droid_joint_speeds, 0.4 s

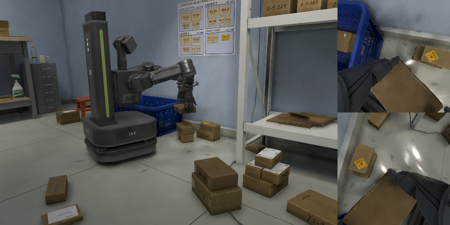R joints 111 35 -122 99 -72 62 -20, 526 -102 302, 18 69 -71, -18 -68 -71, 24, tips 58 74 73, 26 107 93, 5 113 99, -17 107 95, -38 91 82. L joints 103 11 -114 74 -64 68 -54, 546 -33 303, -21 -68 -70, -22 -67 71, 24, tips 58 -74 73, 27 -108 93, 5 -114 99, -17 -108 94, -38 -92 81. Torso joints 50. Base. Camera -590 -1636 673, 51 83 -22, 85 -53 -3

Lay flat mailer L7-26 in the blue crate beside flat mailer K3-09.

[0.16, -0.10, -0.05, 0.24, -0.08, -0.09, 0.93, 0.89, 0.000, 0.000, 0.000, 0.000, -0.004, 0.004, -0.001, -0.003, 0.002, 0.000, 0.000, 0.000, 0.003, -0.005, 0.002, -0.02, -0.02, 0.06, -0.20, 0.06, 0.21, -0.76, 0.89, 0.000, 0.000, 0.000, -0.002, 0.006, 0.003, 0.000, 0.002, 0.001, -0.002, 0.002, 0.002, 0.003, 0.005, 0.002, -0.001, 0.000, 0.000, 0.000]
